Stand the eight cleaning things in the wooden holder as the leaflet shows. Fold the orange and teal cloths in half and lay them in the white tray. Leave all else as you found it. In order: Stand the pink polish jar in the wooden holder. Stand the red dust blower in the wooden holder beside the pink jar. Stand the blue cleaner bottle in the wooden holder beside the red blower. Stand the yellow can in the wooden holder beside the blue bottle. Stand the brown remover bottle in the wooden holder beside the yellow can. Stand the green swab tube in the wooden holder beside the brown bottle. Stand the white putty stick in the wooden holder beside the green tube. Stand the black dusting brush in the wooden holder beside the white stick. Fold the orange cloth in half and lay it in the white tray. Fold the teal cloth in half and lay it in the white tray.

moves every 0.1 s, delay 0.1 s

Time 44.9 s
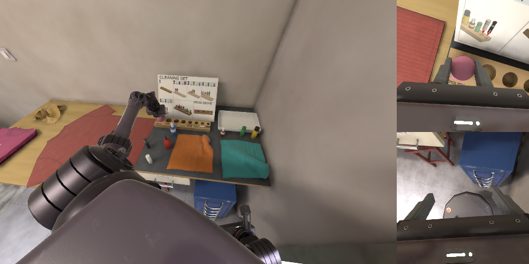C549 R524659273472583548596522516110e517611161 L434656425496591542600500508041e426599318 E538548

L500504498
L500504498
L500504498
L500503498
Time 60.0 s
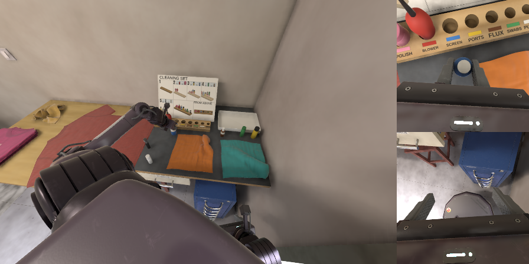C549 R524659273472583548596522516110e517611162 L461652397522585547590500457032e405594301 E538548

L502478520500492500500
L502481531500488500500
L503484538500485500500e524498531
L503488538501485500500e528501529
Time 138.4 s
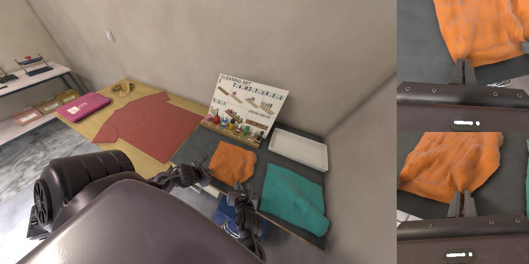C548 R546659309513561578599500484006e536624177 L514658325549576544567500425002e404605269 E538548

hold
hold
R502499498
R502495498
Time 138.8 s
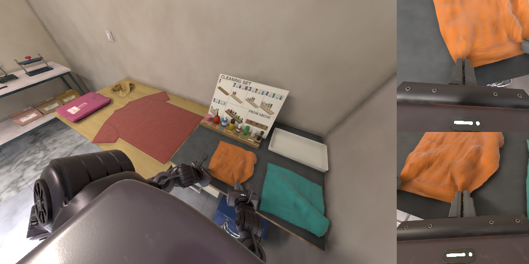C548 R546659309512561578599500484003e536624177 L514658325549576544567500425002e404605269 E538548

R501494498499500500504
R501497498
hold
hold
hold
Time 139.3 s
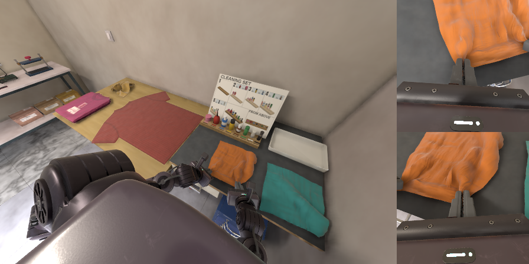C549 R546658309512562578599500484003e535624177 L514658324549576543567500425002e404605268 E538548

hold
R505489504502498500500 L504489505501506499500
R508479510504495500500 L509479511501512498500
R510474515505494499500 L512474515501515498500
R512471517506493499500 L513471516501517498500e507504532
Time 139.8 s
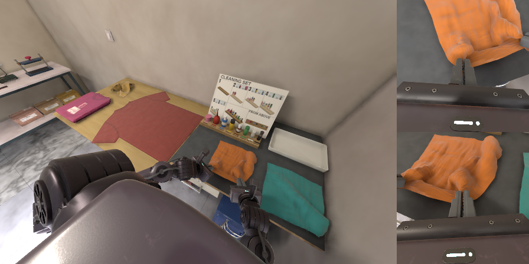C548 R548652313509559580599500489003e537624178 L517652328555574538558499418002e404604272 E538548

R512469518506492500500 L513470516501518498500
R511468518506492500500 L512469515501517498500
R512467519505497500500 L512467517502513497500
R513466520503502500500 L513466520502507496500
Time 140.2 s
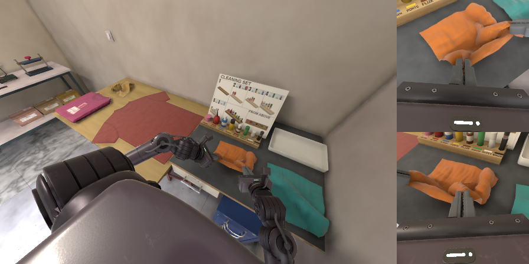C549 R554637322501551586600500499003e542627187 L523637337567570524534500406002e408604292 E538548

R516462523502508499500 L515463523502501495500
R519460525501514500500 L517459525503496494500e518503525
R521460525500517500500 L519458525503494493500e521504523
R523461523500517500500 L522460524503494493500e524503524
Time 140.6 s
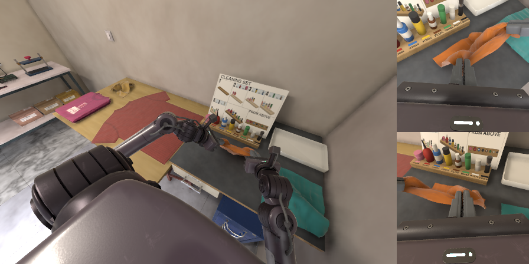C549 R562620334516550585598500481003e548628204 L531620348572563529537500407002e416604303 E538548

R530465517500516500500 L529464519503494494500e531504527
R538470510500515500500 L537470511502495495500e538505527
R546478502500513500500 L544478501e546506524
R550485495500511500500 L548485494e551506520
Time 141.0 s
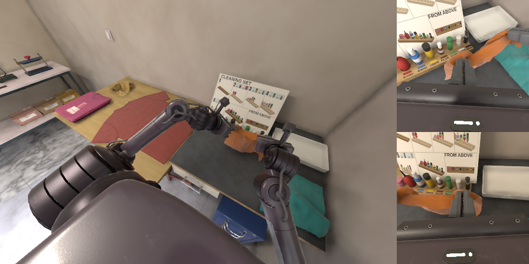C549 R578607339535550579592500460003e562623219 L546607353574558535543499410002e432606314 E538548

R551489491500510500500 L550490490e551505515
R551491489501510500500 L550492488e550503511
R550492489501510499500 L549492488e548501507
R550492489500509499500 L549492488e547498505
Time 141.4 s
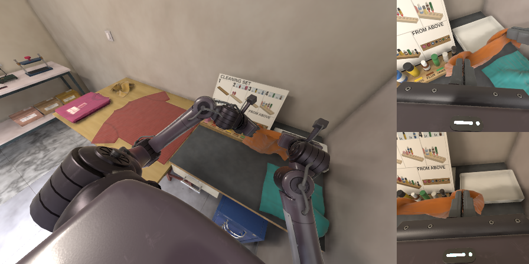C549 R600603335546550573585500447003e565622221 L568604349574558535543500410002e454608320 E538548

R551492490500509500500 L549493489e545495504
R551492490500509500500 L549493489e542492503
R549492490500509500500 L548493491e539489503
R546494491501508500500 L546495494e536486503
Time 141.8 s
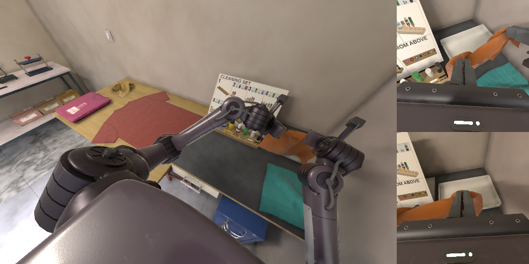C549 R623600331556550566577500436003e568620224 L590601345574558535543500410002e473604321 E538548

R542496494502504499500 L544497499501499499500e533484503
R537498496502501498500 L540498502501498499500
R530500497 L533498504500498499500
R523500498501501498500 L525498504500498499500
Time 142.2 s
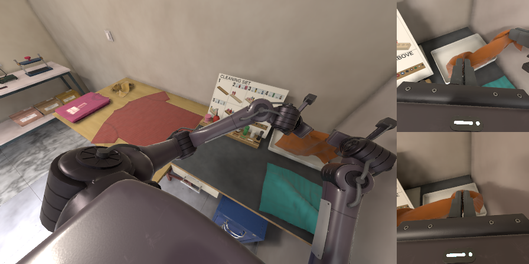C549 R640599329558548565574500433003e565619228 L609601346573558537545500411002e486597322 E538548

R512499499501501499500 L512499502
L502500501
hold
hold
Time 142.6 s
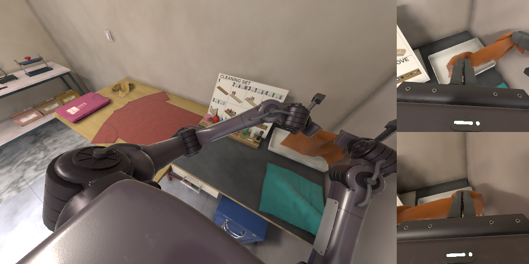C549 R643599329559547565574500433003e566618229 L612601346573557538546500411002e489595322 E538548

L498499499
hold
hold
R499499499
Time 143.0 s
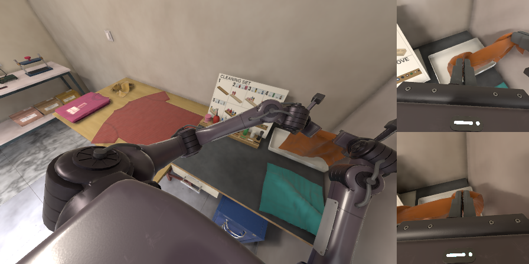C549 R643599329559547565574500433003e566618229 L612601346573557538546500411002e488595322 E538548

hold
hold
hold
hold
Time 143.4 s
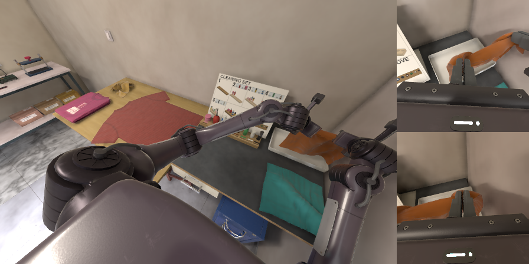C549 R643599329559547565574500433003e566618229 L612601346573557538546500411002e488595322 E538548

hold
hold
hold
hold
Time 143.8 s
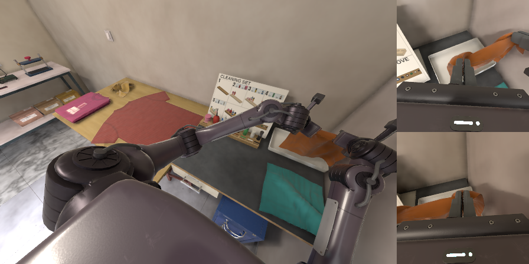C549 R643599329559547565574500433003e566618229 L612601346573557538546500411002e488595322 E538548

hold
hold
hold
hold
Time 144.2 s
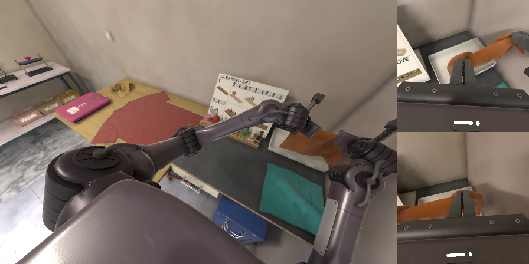C549 R643599329559547565574500433003e566618229 L612601346573557538546500411002e488595322 E538548

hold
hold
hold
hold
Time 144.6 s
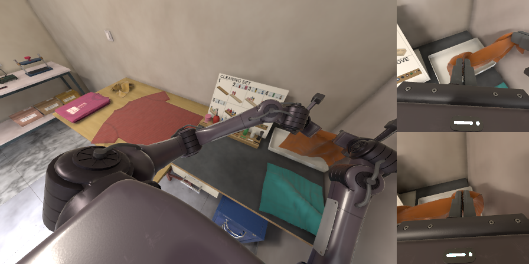C549 R643599329559547565574500433003e566618229 L612601346573557538546500411002e488595322 E538548

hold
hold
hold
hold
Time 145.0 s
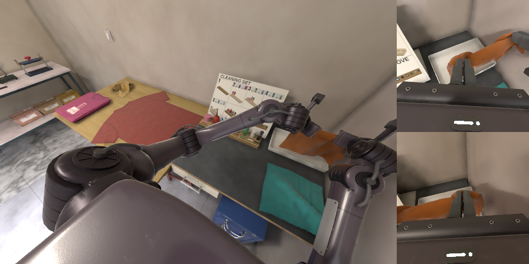C549 R643599329559547565574500433003e566618229 L612601346573557538546500411002e488595322 E538548

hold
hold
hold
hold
R498500499 L499500500
